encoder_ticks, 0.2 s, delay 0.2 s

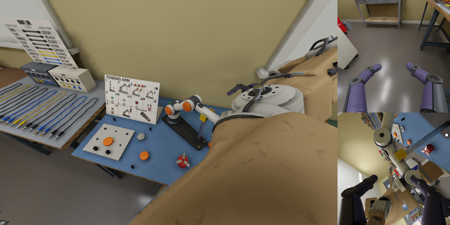R joints 54 114 -111 72 -35 105 -141, 100 -543 317, 49 84 -23, -59 13 -79, 74, tips 0 -46 146, 0 45 147. L joints 67 33 -102 83 -59 -75 -95, 520 398 114, 65 56 -52, 64 -76 -2, 56, tips 0 36 146, 0 -36 146. Torso joints 545. Base. Head -49 47. Camera 69 -63 662, 45 -51 -73, -75 -66 0
2662,3349,789,2865,1650,3246,447,74,0,-46,146,0,45,147,2814,2423,891,2992,1373,1191,962,56,0,36,146,0,-36,146,545,0,0,2048,1491,2582

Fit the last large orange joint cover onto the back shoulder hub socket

2858,3434,988,3052,1483,3036,535,74,0,-46,146,0,45,146,2813,2423,892,2993,1372,1190,963,56,0,36,146,0,-37,147,545,0,0,2048,1492,2582
